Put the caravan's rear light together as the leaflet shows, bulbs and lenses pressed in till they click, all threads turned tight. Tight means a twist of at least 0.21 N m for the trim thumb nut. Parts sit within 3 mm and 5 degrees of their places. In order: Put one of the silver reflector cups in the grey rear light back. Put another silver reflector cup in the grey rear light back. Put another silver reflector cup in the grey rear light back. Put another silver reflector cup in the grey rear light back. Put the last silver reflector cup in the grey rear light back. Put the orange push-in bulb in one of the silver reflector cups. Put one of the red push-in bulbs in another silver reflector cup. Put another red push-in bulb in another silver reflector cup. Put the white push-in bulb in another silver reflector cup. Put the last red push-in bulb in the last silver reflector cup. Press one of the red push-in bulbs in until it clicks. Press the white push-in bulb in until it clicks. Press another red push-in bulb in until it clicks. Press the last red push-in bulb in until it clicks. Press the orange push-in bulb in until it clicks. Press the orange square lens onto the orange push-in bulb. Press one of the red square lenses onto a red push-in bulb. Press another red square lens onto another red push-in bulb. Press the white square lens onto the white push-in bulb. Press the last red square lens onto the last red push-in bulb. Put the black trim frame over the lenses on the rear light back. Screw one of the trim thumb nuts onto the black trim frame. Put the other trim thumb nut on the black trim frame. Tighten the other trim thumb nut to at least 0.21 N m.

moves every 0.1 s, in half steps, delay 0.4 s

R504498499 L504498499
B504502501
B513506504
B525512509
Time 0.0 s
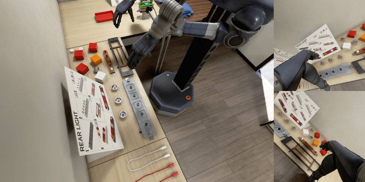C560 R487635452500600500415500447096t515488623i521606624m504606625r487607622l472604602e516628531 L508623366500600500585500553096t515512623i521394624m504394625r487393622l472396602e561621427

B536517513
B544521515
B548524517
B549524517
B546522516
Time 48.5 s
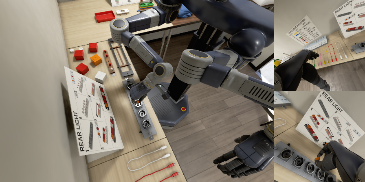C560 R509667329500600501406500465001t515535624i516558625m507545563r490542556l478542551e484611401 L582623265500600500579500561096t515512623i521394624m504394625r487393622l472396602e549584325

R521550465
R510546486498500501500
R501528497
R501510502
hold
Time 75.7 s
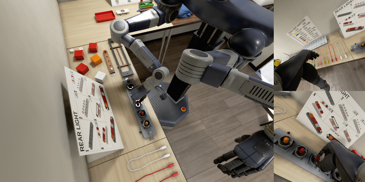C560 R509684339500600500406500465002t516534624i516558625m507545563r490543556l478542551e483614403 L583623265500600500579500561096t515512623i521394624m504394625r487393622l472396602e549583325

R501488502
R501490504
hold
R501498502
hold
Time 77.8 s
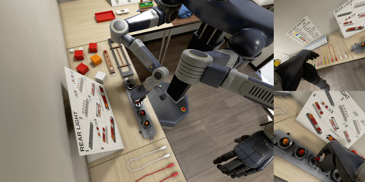C560 R508683338500600500406500465002t514534624i516558625m507545563r490543556l478542551e483613403 L582623265500600500579500561096t515512623i521394624m504394625r487393622l472396602e549584325

R505504502
R508508505
R508510504
R503512503
Rt502514496
hold
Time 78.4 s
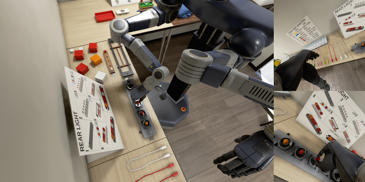C560 R509683338500600500406500465002t514534624i516558625m507545563r490543556l478542551e483613403 L582623265500600500579500561096t515512623i521394624m504394625r487393622l472396602e549583325

hold
R501496502
R501488504
R501488502
R501492502
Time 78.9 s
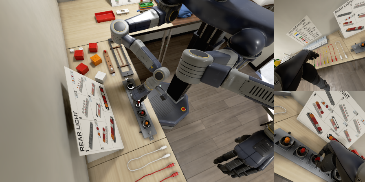C560 R510684338500600500406500465001t514535624i516558625m507545563r490543556l478542551e483614403 L583623265500600500579500561096t515512623i521394624m504394625r487393622l472396602e549583325

hold
hold
R501498502
hold
Rt503513496
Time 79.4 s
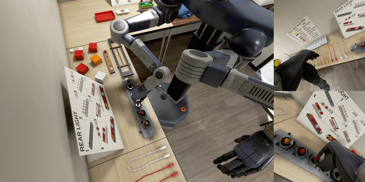C560 R510683338500600500406500465002t514534624i516558625m507545563r490543556l478542551e483613403 L582623265500600500579500561096t515512623i521394624m504394625r487393622l472396602e549583325

R500504500
R499510498
R499512498
R500510500
R501508502e501498497
hold
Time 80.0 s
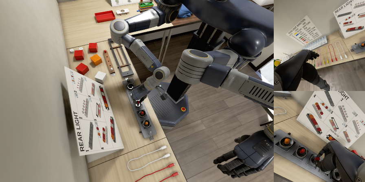C560 R510683338500600500406500465002t515534624i516558625m507545563r490543556l478542551e483614403 L582623265500600500579500561096t515512623i521394624m504394625r487393622l472396602e549583325

hold
hold
R501496504
R501488504
R501488502
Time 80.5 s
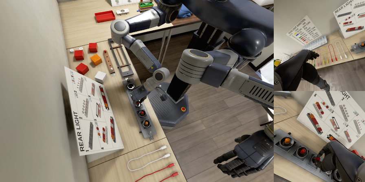C560 R509684337500600500406500465002t515534624i516558625m507545563r490543556l478542551e483614402 L583623265500600500579500561096t515512623i521394624m504394625r487393622l472396602e549584325

R501492502
hold
hold
hold
R500502506
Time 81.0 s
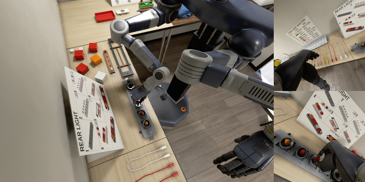C560 R509683337500600500406500465002t515534624i516558625m507545563r490543556l478542551e483613403 L582623265500600500579500561096t515512623i521394624m504394625r487393622l472396602e549584325

R501504508
R501504508
hold
hold
R501500502
hold
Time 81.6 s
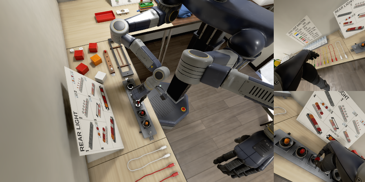C560 R509683338500600500406500465002t515534624i516558625m507545563r490543556l478542551e483613403 L582623265500600500579500561096t515512623i521394624m504394625r487393622l472396602e549584325

hold
hold
hold
R498500501
R498506501
R501512502
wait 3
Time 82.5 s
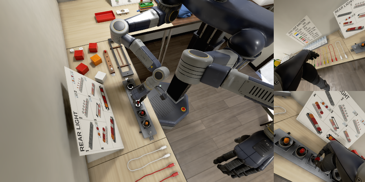C560 R509684338500600500406500465002t515534624i516558625m507545563r490543556l478542551e483614403 L582623265500600500579500561096t515512623i521394624m504394625r487393622l472396602e549584325

R501500502
R501502502t501510497i501490497
Rt500503499i500497499
R499502503t500499500i500501500
Rt500498500i500502500
Rt500497500i500503500
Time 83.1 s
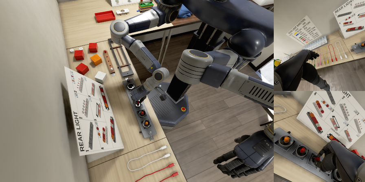C560 R509685338500600500406500465002t516534624i516558625m507545563r490543556l478542551e483615403 L582623265500600500579500561096t515512623i521394624m504394625r487393622l472396602e549584325

Rt500496500i499504500
R501498504t500493500i499508500m500499505r500498503l500499504
R496484508t500495500m500499504r500499503l500499503
R490470519i500505500m499499507r500498506l501498506e490478514
R470476547r500500504l501500503e474478546
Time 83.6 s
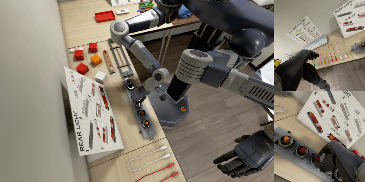C560 R509686338500600500406500465006t515531624i516560625m507545563r490543556l478542551e483615403 L582623265500600500579500561096t515512623i521394624m504394625r487393622l472396602e549584325

R451492576t500501500i500499500m500500507r500499506l501499505e463484578
R439498589t500505499i500494499m500500504r500499503l501500502e461484597
R436500594t500503500i500497500m500500503r500499503l500499502e465480609
R438500593t500503500i500497500r500500501e474480614
R438500593t500507498i501493498m500500498r500500498l500500499e486480618
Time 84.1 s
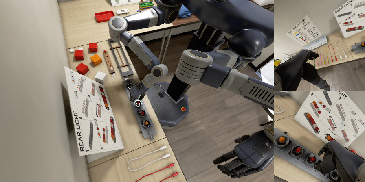C560 R507682341500600500406500465015t515526624i515568625m506543569r490541561l478540556e480612408 L582623265500600500579500561096t515512623i521394624m504394625r487393622l472396602e549584325

R438500591t500501500i500498500m500501500r501500500l501500500e496472621
R438500591t499497501i499502501r500500501e507470623
R438500593i499504501l500500501e520470618
R438500593t500498501m500500501e530468617
R439498589e539466607
